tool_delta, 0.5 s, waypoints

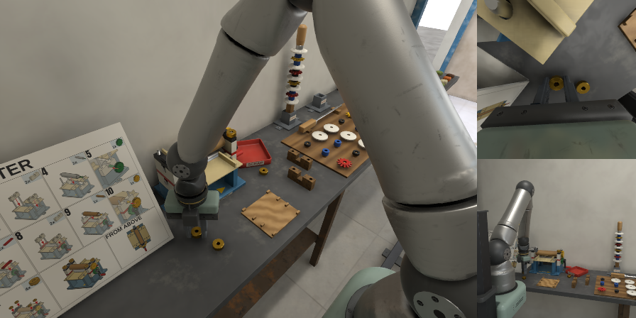R -89 541 400, 0 100 0, 100 0 -1, 25. Base. Camera 569, 1 62 78, 100 -2 0

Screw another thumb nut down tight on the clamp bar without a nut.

R520486370500500454475 B500500500
